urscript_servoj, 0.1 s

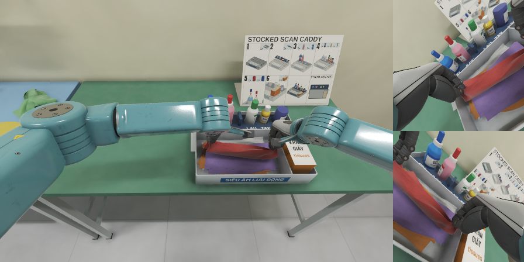R joints 57 57 -68 116 38 -71 62, 485 -252 97, -5 0 -100, 100 -2 -5, 0, tips 15 46 122, 21 55 126, 4 53 124. L joints 78 5 -90 87 40 -84 85, 499 -52 109, -6 0 -100, -100 1 6, 0, tips 15 -48 121, 23 -55 125, 4 -53 124. Torso joints 342. Base. Head 0 49. Camera 134 0 575, 66 0 -75, 0 -100 0
servoj([1.0018, 0.9941, -1.1868, 2.0216, 0.6579, -1.2312, 1.0755]) # right
rq_move(255) # right
set_thumb([0.015, 0.046, 0.122]) # right
set_index([0.021, 0.055, 0.126]) # right
set_middle([0.004, 0.053, 0.124]) # right
servoj([1.3693, 0.0817, -1.5782, 1.5185, 0.6895, -1.4574, 1.4836]) # left
rq_move(255) # left
set_thumb([0.015, -0.048, 0.121]) # left
set_index([0.023, -0.055, 0.125]) # left
set_middle([0.004, -0.053, 0.124]) # left
set_torso([0.342])
set_base([0.000, 0.000, 0.0000])
set_head([-0.0005, 0.8513])

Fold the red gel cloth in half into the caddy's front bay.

servoj([0.9955, 0.9931, -1.1912, 2.0187, 0.6813, -1.2413, 1.0685]) # right
set_thumb([0.019, 0.070, 0.109]) # right
set_index([0.019, 0.033, 0.115]) # right
set_middle([0.005, 0.044, 0.120]) # right
servoj([1.3522, 0.0819, -1.5789, 1.5204, 0.6979, -1.4582, 1.4839]) # left
set_thumb([0.019, -0.070, 0.109]) # left
set_index([0.020, -0.034, 0.115]) # left
set_middle([0.005, -0.044, 0.120]) # left
set_head([-0.0035, 0.8507])
